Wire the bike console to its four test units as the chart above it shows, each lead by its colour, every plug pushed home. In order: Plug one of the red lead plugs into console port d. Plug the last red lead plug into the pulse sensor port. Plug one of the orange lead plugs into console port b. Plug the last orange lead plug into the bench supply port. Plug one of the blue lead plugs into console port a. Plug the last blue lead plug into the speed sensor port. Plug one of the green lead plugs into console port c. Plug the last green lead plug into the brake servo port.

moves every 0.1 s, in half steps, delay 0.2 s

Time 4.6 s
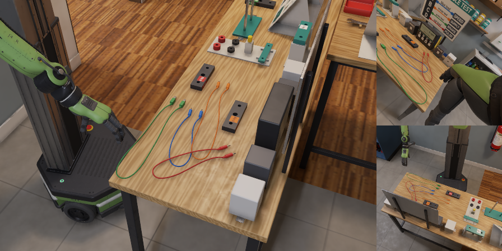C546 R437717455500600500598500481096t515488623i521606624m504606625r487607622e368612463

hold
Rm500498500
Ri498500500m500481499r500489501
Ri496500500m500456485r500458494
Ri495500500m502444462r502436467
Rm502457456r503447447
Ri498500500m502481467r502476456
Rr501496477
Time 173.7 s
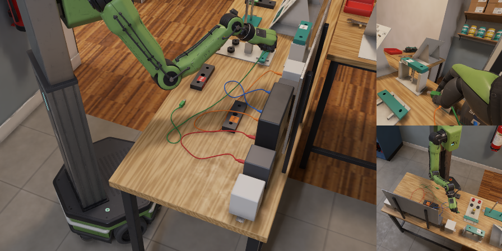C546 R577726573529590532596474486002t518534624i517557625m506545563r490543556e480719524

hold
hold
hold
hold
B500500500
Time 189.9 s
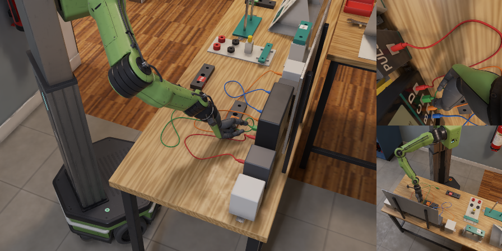C546 R544748490595523522477597499011t515528625i515565625m506543574r490540566e465661451

R486486495488514502500
R483486485482516499500
R479486473478518499500
R475488463478518499500
R474488457476518499500
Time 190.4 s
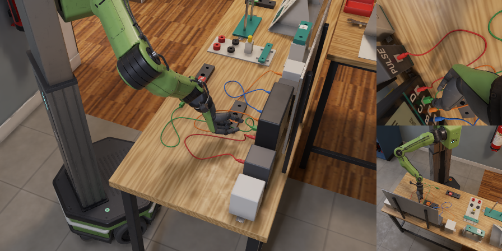C546 R539744486596527503474596487011t515528625i515565625m506543574r490540566e470656451

R472488453474518499500
R470488449472518499500e484508495
R468488447472518499500e478512493
R466486447472518499500e482510495
R466486447472518501500
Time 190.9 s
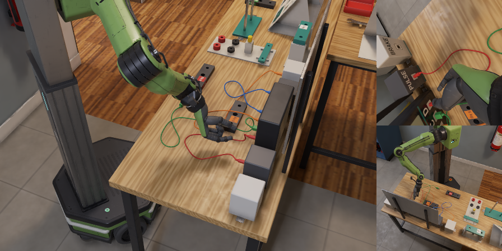C546 R532741473595525482471591469011t515528625i515565625m506543574r490540566e469655451

R468486453474516501500
R470486459476514501500
R469484461478514501500
R467484461478514501500
R467482463478514501500
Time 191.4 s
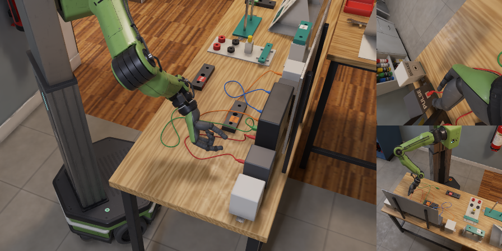C546 R523737460591520465465582454011t515528625i515565625m506543574r490540566e466656450

R467480467478514501500
R467478469478514501500
R467478469478512503500
R471482475482510503500
R479486481486508501500
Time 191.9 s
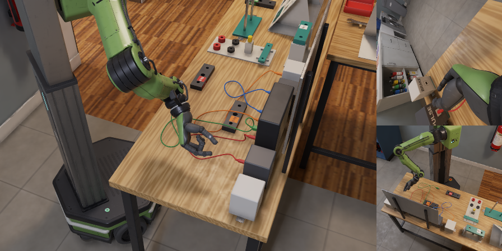C546 R515733452587514452458572445011t515528625i515565625m506543574r490540566e463657449

R488490490
hold
hold
hold
B498500501
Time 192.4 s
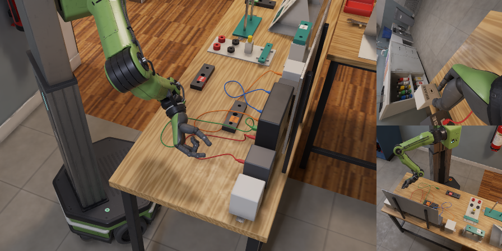C546 R512731450585512449455568442011t515528625i515565625m506543574r490540566e462657449

B494500505
B487500512
B479500519
B471499525
B464499531
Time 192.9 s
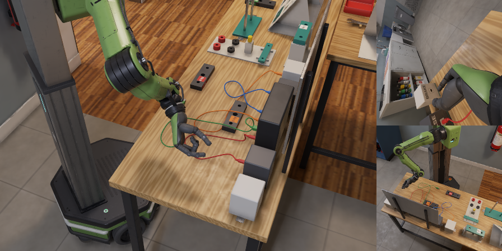C546 R511731451587512452457568440011t515528625i515565625m506543574r490540566e461657448

B457499536
R500500502 B451498541
B446498548
B441497552
B436497554
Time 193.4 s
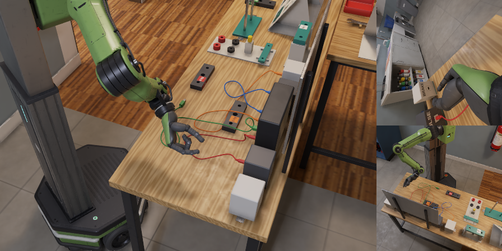C546 R506731454592512463465568435011t515528625i515565625m506543574r490540566e456658445

B432496558
B429496560
B427496562
R502500501 B426496562
R502500501 B424495565
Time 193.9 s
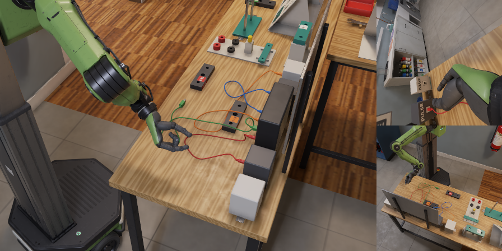C546 R496731458598512483480568429011t515528625i515565625m506543574r490540566e449658439

B424495565
B425495564
B426495563
B428495561
B431496557
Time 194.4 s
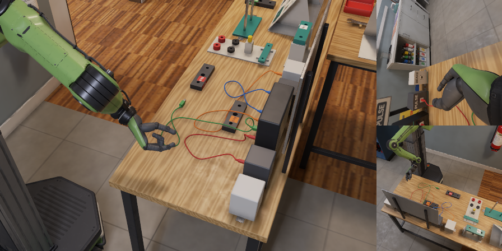C546 R484730460599512509499568427011t515528625i515565625m506543574r490540566e444658431

B435496554
B438497551
B443497548
R500500500 B449497543
B455498539
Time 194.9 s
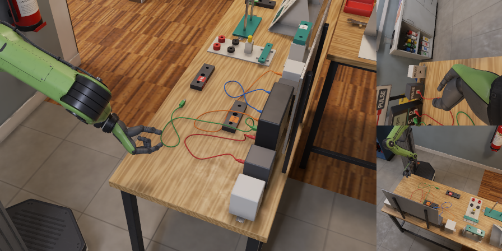C546 R475731459596512526511568428011t515528625i515565625m506543574r490540566e441658422

R501500502 B461498531
B468498526
B475499521
B482499513
R500502500 B490499507
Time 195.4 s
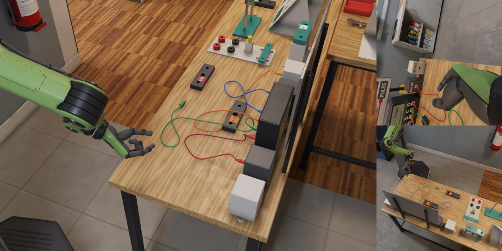C546 R470730458592512538520568429011t515528625i515565625m506543574r490540566e440657418

B496499505
B500499510
B501499522
R499498503 B501499536
B500499548
